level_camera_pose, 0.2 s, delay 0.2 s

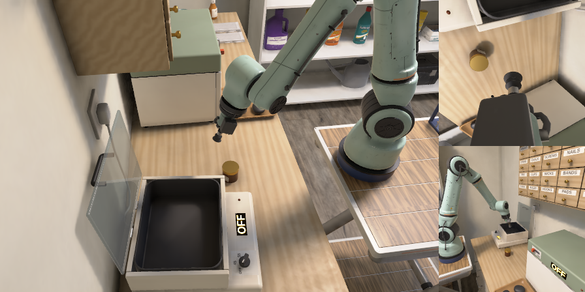R -4 624 661, -35 94 -7, -93 -35 -12, 40. Camera 854, 0 70 71, 100 -1 0
R499656415465594493407465488040

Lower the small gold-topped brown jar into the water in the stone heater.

R509674427477597497403477496040
